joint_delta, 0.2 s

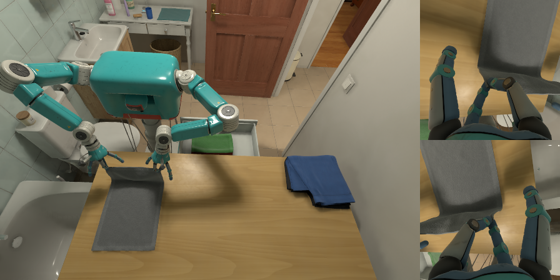R joints 125 42 -127 118 84 -30 -111, 448 -100 969, 33 20 -92, -79 -48 -39, 0, tips 0 -4 124, 75 0 122, 0 3 127, -76 0 122. L joints 81 60 -76 122 -108 68 52, 450 153 969, 34 -20 -92, 79 -48 39, 0, tips 0 3 121, 75 0 122, 0 -4 124, -75 0 122. Torso joints 448. Base. Camera 884 376 1881, -57 2 -82, -3 100 4

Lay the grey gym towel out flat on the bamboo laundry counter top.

R485486499523462498535500t500529476i501500499m500456459r500500500 L483494487524488507509500t500477481i500500500m500537463r500500500 B500500500
